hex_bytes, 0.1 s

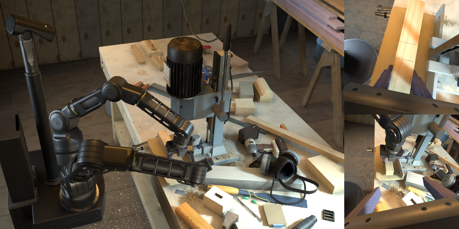R 108 1086 1208, 7 61 79, 88 -41 24, 110. L 29 1270 1481, -13 92 37, 95 1 33, 45. Camera 1357, 1 57 82, 100 -1 0

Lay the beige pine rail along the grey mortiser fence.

8008008008008008000007F182B827800800800AEC
